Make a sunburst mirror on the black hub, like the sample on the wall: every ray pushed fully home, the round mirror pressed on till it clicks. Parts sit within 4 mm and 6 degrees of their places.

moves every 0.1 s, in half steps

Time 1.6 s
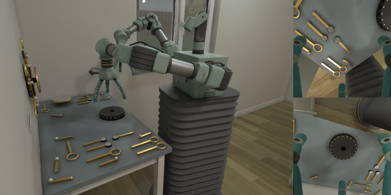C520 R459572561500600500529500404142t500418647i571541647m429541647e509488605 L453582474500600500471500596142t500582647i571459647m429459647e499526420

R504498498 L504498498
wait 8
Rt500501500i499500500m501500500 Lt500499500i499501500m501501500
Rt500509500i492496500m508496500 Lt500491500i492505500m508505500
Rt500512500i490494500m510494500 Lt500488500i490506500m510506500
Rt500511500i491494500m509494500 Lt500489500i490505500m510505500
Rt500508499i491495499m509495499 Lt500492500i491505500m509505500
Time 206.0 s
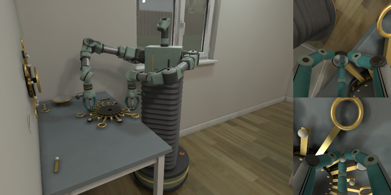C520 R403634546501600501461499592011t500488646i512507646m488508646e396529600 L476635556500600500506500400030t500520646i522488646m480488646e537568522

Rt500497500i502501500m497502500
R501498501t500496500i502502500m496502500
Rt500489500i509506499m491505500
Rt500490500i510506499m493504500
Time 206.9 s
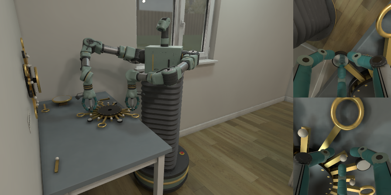C520 R403634546501600501461499592036t500474647i523513646m478513647e396529600 L476635556500600500506500400030t500520646i522488646m480488646e537568522

R503480503
R503468503497500500500 Li480509490m518512490
R503460503496500502500
R503458503
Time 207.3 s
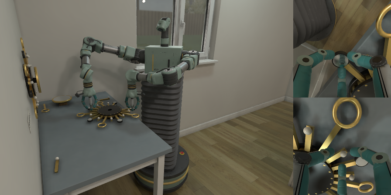C520 R403629546501600500461501592036t500474647i523513646m478513647e396528602 L476635556500600500506500400030t500520646i522487646m480488646e537568522

R503468503
hold
hold
hold
Rt500499500
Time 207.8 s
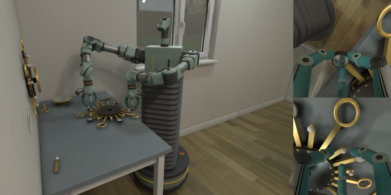C520 R403626546501600500461501592036t500474647i523513646m478513647e396526603 L476635556500600500505500400030t500520646i521487646m480488646e537568522

Rt500487503i511506503m489506503
Rt500458503i535520503m464521503
Rt500434491i559534492m441534491
Rt500434479i561535480m439535479
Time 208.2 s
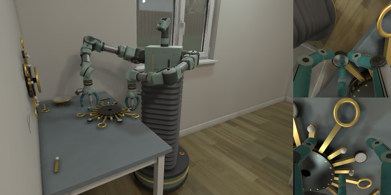C520 R403626546501600500461501592135t500423646i565537648m436537648e396526603 L476635556500600500505500400030t500520646i521487646m480488646e537568522

Rt500456478i543525478m458524478 Lm519510491
Rt500479485i521512484
hold
Rm497502497
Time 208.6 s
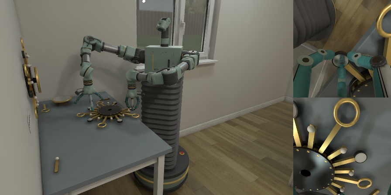C520 R403626546501600500461501592142t500392628i595555629m406554629e396526603 L476635556500600500505500400030t500520646i521487646m480487646e537568522

hold
L501498501
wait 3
R495492506500506500500t500503502i497499502m503498502 Lt500489495i482509492m516510492
R484488512500516500500t500511509i489494508m511494508 L500496500t500495498i492504497m507504497
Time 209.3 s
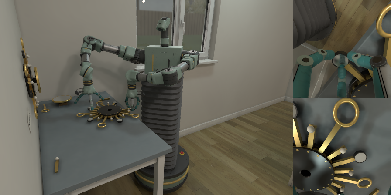C520 R403626546501600500462501593142t500393628i593554630m407554631e396526603 L476635556500600500505500400030t500520646i521487646m480488646e537568522

R459484528500540500500t500512510i489493508m511493508 Lt500501500i501500500m499500500
R433482545501564501500t500512510i489494508m511494508 L499492501t500502500i502499500m499499500
R409482558501588501500i495497504m505497504 L500482503t500503500i502499500m498499500
R395486567501600501500i495497503m505497503 L503468503t500504500i502498500m497498500
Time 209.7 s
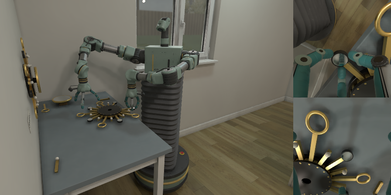C520 R391624553501600500499500600142t500406639i582548639m418547639e394527612 L475634556500600500505500400036t500523646i525486647m478486646e536568522

R390490571500606500500t500502501i498498502m502499502 L504450501t500508500i505497499m494497500
R388494572501608501500t500503502i495497503m505497503e487540566 L504436501t500508500m495498500
R388496572501608501500t500509504i488493506m511493506e491538559 L503434500i502499500
R387496574501610501500t500501500i499500501m501499501 L504442501
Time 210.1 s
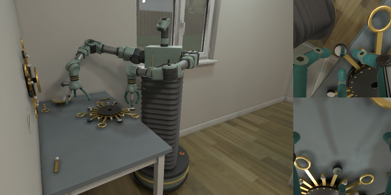C520 R372623565501600500557500582142t500412642i574543643m425543643e392532625 L475625556500600500506500400048t500531646i529483646m473484646e537562521

R387496574501608501500t500505503i493496504m507496504 L501462501
R387496574501608501500t500499501i503502500m497502500 L503478503
R387496574501608501500t500498499i504502498m496502498
R388496575501608501500t500497498i505503497m495503497
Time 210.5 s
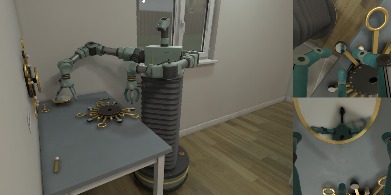C520 R352623576501600500595499532142t500411642i577544643m423544643e392537630 L475621556500600500505500400048t500532646i528484646m473484646e536559521

R395496570500602503500
R406494564500592503500 L503498500
R432494547500568503500
R457494531501544501500
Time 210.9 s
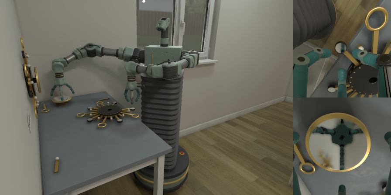C520 R337624586500600499598500483142t500409641i579545641m421545641e391540627 L475621556500600500505500400048t500532646i528484646m473484646e537559521

hold
R496494507
hold
R504494504499500501500
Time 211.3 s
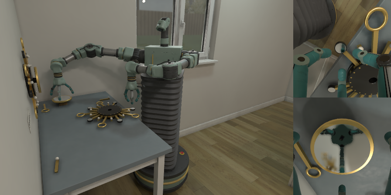C520 R335623587500600500597500477142t500409641i579545641m421545641e391540625 L475621556500600500505500400048t500532646i528484646m473484646e537559521

hold
hold
hold
R509514505 Lt500499500i498502500m502501500
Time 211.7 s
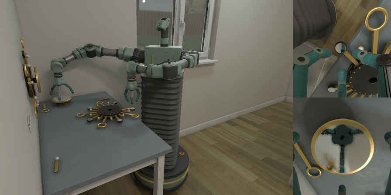C520 R335623587500600499597500477142t500409641i579545641m421545641e391540625 L475621556500600500505500400048t500532646i528484646m473484646e537559521

R509532505501500499500 Lt500494498i491505497m508505497
R510540506 Lt500498499i497502499m503502499
R506532505 Lt500492498i491505497m509505497
Lt500502502i503498502m497498502
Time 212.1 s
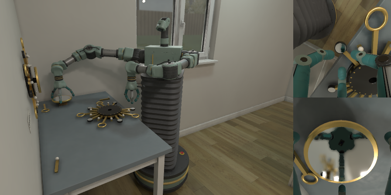C520 R335630587501600500597499477142t500409641i579545641m421545641e391543623 L475621556500600500505500400034t500526645i521488644m479488644e537559521

hold
R506496502
Lt500502500
hold
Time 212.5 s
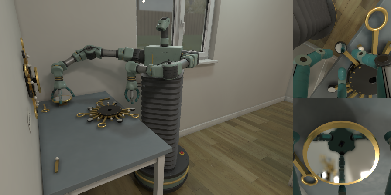C520 R335631587501600500597500477142t500409641i579545641m421545641e391543623 L475621556500600500505500400043t500530647i525485647m475485646e537559521

hold
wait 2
R509492502
R510492504
hold
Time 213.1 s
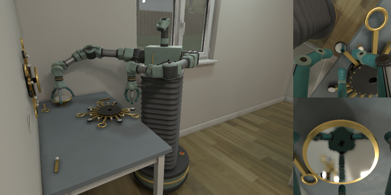C520 R336630587501600500597500477142t500409641i579545641m421545641e391543623 L475621556500600500505500400043t500530646i525485647m475485646e537559521

hold
hold
R503494503500500503500t500504503i498499502m503499502
Rt500512505i491495505m510495505
R503494503t500512505i490494505m510494505
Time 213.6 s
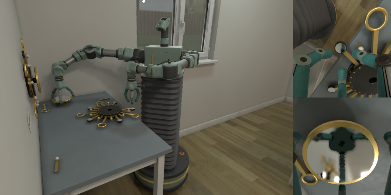C520 R336630587500600500597500477142t500413644i577544643m424544643e391543624 L475621556500600500505500400043t500530646i525485647m475485646e537559521

Rt500509503i490494504m509495504
R504496504i492495502m508495502
Rt500494498i493496501m507496501
Rt500505502i481489505m519488505
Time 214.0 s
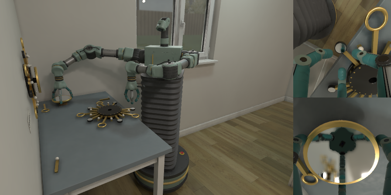C520 R335630587500600500597501477140t500420646i567538646m432539646e391543623 L475621556500600500505500400043t500530646i525485647m475485646e537559521

Rt500522505i463479504m538478504
Rt500536505i447470498m554469498
hold
R502490504
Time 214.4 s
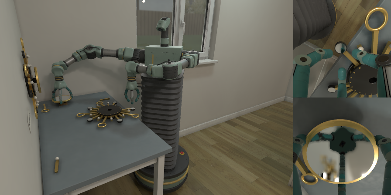C520 R336630587500600500597500477136t500421647i564536648m435537647e391543623 L475621556500600500505500400043t500530646i525485647m475485646e536559521

R503482503
R504468504
R504452504
R504440504
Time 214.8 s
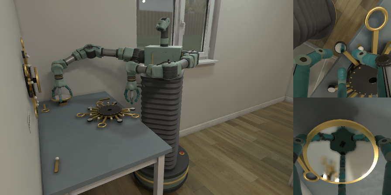C520 R335626587500600500597500477136t500421647i564536648m435537647e391542625 L475621556500600500505500400043t500530646i525485647m475485646e536559521

R504434504e502482510
R506432502
R506436502
R507452504
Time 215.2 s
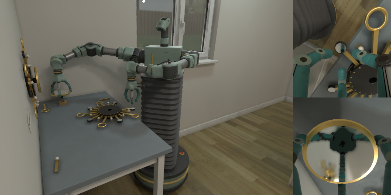C520 R335616587499600500597501477136t500420646i564536648m435537647e391538628 L475621556500600500505500400043t500530646i525485647m475485646e537559521

hold
R507486504
hold
hold
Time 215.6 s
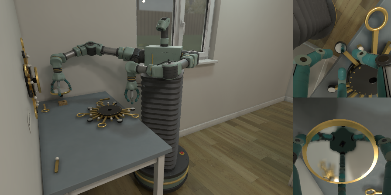C520 R335614587499600500597501477136t500420646i564536648m435537647e391537628 L475621556500600500505500400043t500530646i525485647m475485646e537559521

R515494498
R528494487
R559494467
R589494445i448472497m553472497
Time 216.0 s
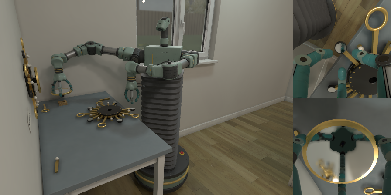C520 R340615584499600500597501477136t500420646i564536648m435537647e392536629 L475621556500600500505500400043t500530646i525485647m475485646e537559521

R617492425
R634492415
R642494409e504476474
R643494407500502497500
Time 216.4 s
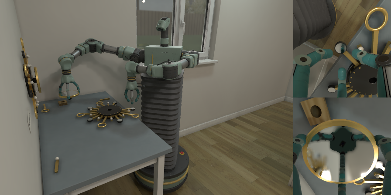C520 R361614569499600501597501477135t500420646i564536648m435537647e393531629 L475621556500600500505500400043t500530646i525485647m475485646e537559521

R643496407
R640494408
R636496412
R622496419
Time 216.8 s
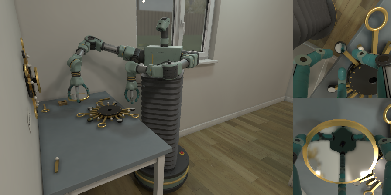C520 R384614554499600501597501476135t500420646i564536648m435537647e394525619 L475621556500600500505500400043t500530646i525485647m475485646e536559521

R593496440
R560496462
R530496484
hold
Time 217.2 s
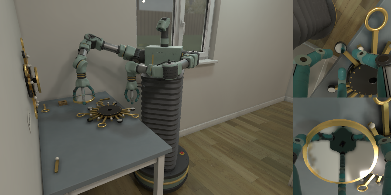C520 R393615547500600501597500476135t500420646i564536648m435537647e396522610 L475621556500600500505500400043t500530646i525485647m475485646e536559521

hold
hold
R503494500
hold
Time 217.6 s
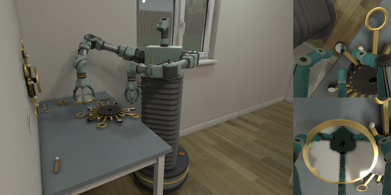C520 R394614547500600500597500476135t500420646i564536648m435537647e396522610 L475621556500600500505500400043t500530646i525485647m475485646e536559521

hold
Ri448473497m552471497
R499496501
hold
hold
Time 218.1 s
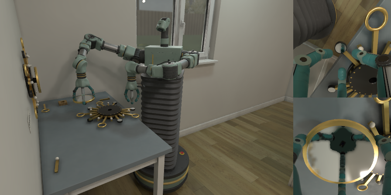C520 R393614547500600500597500476136t500420646i564536648m435537647e396522610 L475621556500600500505500400043t500530646i525485647m475485646e536559521

hold
hold
B500501498
B501505492
B503510482
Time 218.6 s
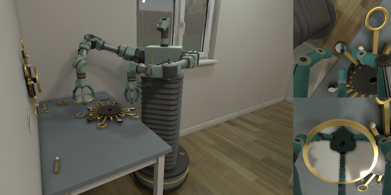C520 R393615548500600500597500476136t500420646i564536648m435537647e397522610 L475621556500600500505500400043t500530646i525485647m475485646e536559521

B506515471
B508520461
B509525452
B510530444
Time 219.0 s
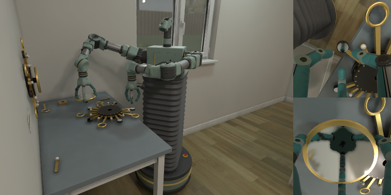C520 R393615558500600500594500466136t500420646i564536648m435537647e403522620 L476621558500600500495500400043t500530646i525485647m475485646e533559516

B512533436
B514537429
B516540424
B517542419
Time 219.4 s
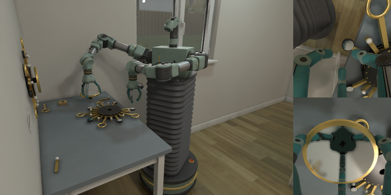C520 R396615578501600500586500448135t500420646i564536648m435537647e418522636 L477621562500600500476500403043t500530646i525485647m475485646e525559510

B518543416
B518545413
B518546412
B518545412
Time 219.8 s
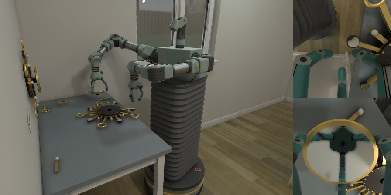C520 R405615600501600500571500429136t500420646i564536648m435537647e440522652 L480621565500600500453500412043t500530646i525485647m475485646e514559504

B518544414
B517543416
L501498499501500501500 B516542420
L503498500 B515539425
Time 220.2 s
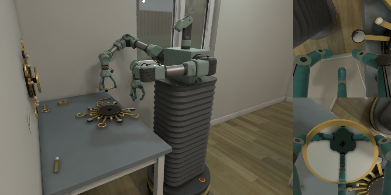C520 R419615620501600500552500415135t500420646i564536648m435537647e465522662 L484621568500600500434500425043t500530646i525485647m475485646e502559501

B514536432
B512532438
B510528446
B509524455
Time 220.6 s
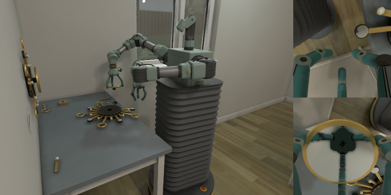C520 R432614632501600500536500407135t500420646i564536648m435537647e485523666 L487621570500600501421500438043t500530646i525485647m475485646e493559500

B507519465
B505514474
B503508484
hold
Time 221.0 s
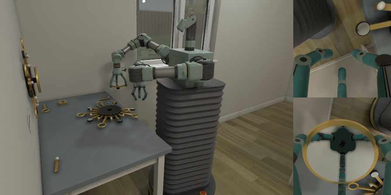C520 R439614637500600500529500404135t500420646i564536648m435537647e494523666 L488621570500600501417500445043t500530646i525485647m475485646e489559500

hold
hold
Rt500535504i448474497
hold
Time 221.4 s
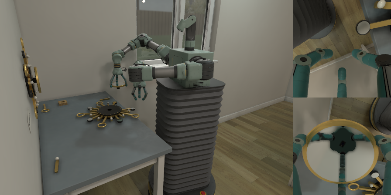C520 R439615638501600500529500404135t500421646i564536648m435537647e494522666 L488621571500600501417500445043t500530646i525485647m475485646e489559500

hold
hold
hold
hold
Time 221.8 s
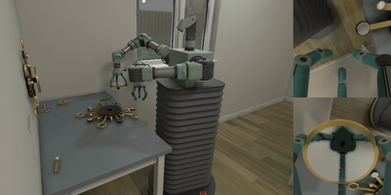C520 R439614637500600500529500404135t500421647i564537648m435537647e494522666 L488621571500600501417500445043t500530646i525485647m475485646e489559500

R513496503 L504498496
R525494508 L505498491
R555494525 L510498482
R585494540 L516498476
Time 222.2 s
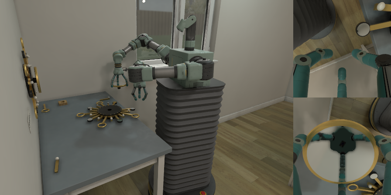C520 R442614639500600500529500404135t500421647i564537648m435537647e497523669 L488621570500600501417500445043t500530646i525485647m475485646e489559499

R601496549e594542575 L517498472
R599496545e593532564 L517500475
R592496541e579502540 L514502478
R593496542e570458517 L510504482
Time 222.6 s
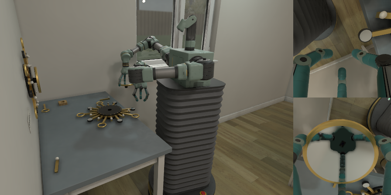C520 R457614647500600499529499404135t500421647i564537648m435537647e513527680 L491622566500600501417500445043t500530646i525485647m475485646e489560495

R598496546e571422501 L506502484
R607496551m553472497e573420495 L505500488
R621496559e585422492
R633496567
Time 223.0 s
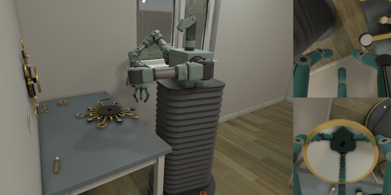C520 R474615655500600500529500404135t500421647i564537648m435537647e526514680 L491622564500600501417500445043t500530646i525485647m475485646e489560493

R643496570
R645496572 L503498500
R645496569
R643496568
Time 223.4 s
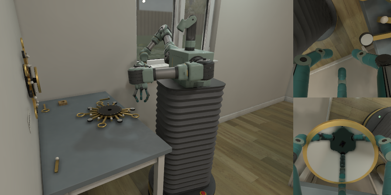C520 R497615667500600500529500404135t500421647i564537648m435537647e544504677 L491622564500600501417500445043t500530646i525485647m475485646e489560493

R636496564
R623496558
R592496544
R560496529
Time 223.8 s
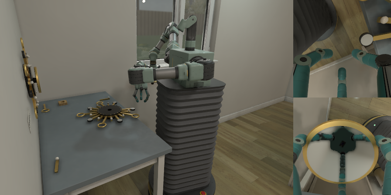C520 R517615677500600500529500404135t500421647i564537648m435537647e560499674 L491622564500600501417500445043t500530646i525485647m475485646e489560493

R529496512501500501500
hold
hold
hold
